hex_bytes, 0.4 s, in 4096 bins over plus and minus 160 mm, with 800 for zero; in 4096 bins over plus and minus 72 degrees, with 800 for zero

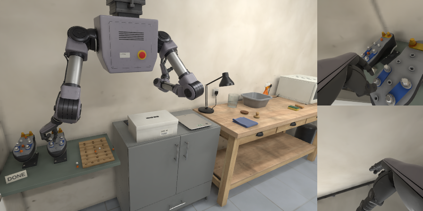R 104 149 1405, 64 -68 35, -73 -41 55, 96, tips 15 -12 123, 26 105 124, 5 106 125, -16 106 122, -40 102 103. L -642 601 972, 0 100 1, 98 0 21, 12, tips 15 -28 125, 22 -65 126, 5 -44 74, -11 -40 66, -27 -38 59. Base. Camera 813, 1 34 94, 100 -3 0

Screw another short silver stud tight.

8008008008008008000008008008008008008008008008008008008008008008007F480286E805805301E03800800800800800800800800800800800800800800800800800800
